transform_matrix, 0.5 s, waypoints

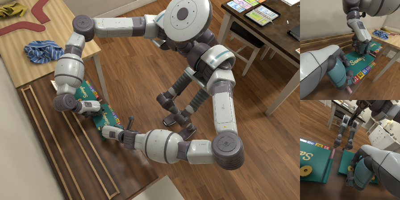R 711 -96 25, 1 -3 -100, -94 34 -2, 7, tips 24 37 132, 27 74 135, 9 54 87. L 666 30 23, -35 -53 -77, -84 55 0, 6, tips 26 -39 132, 26 -78 134, 9 -54 91. Camera 874 633 1218, -34 -43 -83, -80 60 1
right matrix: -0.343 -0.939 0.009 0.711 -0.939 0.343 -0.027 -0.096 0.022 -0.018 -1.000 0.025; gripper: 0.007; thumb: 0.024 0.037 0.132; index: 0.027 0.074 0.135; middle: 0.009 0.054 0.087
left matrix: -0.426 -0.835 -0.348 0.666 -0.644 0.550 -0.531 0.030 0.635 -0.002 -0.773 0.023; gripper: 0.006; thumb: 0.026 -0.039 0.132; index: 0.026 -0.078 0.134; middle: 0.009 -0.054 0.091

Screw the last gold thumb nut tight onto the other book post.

right matrix: -0.995 -0.104 -0.010 0.716 -0.104 0.994 -0.017 -0.099 0.012 -0.016 -1.000 0.025; gripper: 0.000; thumb: 0.027 0.054 0.125; index: 0.031 0.056 0.125; middle: 0.009 0.055 0.080
left matrix: -0.429 -0.835 -0.345 0.665 -0.642 0.550 -0.534 0.031 0.636 -0.008 -0.772 0.019; gripper: 0.007; thumb: 0.024 -0.038 0.133; index: 0.027 -0.078 0.135
